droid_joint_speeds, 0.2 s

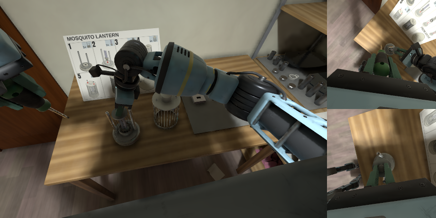R joints 93 9 -70 83 -105 83 -20, 511 71 930, 1 37 -93, 100 -2 0, 16. L joints 150 48 -96 129 -79 90 109, 403 190 1140, 35 4 -94, 45 -88 14, 32. Torso joints 435. Base. Head -12 52. Camera 172 -16 1339, 60 -13 -79, -21 -98 0

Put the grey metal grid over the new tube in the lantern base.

[0.00, -0.01, 0.00, -0.02, 0.00, 0.00, 0.00, 0.89, 0.00, 0.00, 0.00, 0.00, 0.00, 0.00, 0.00, 1.00, 0.000, 0.000, 0.000, 0.00, 0.00, 0.00]
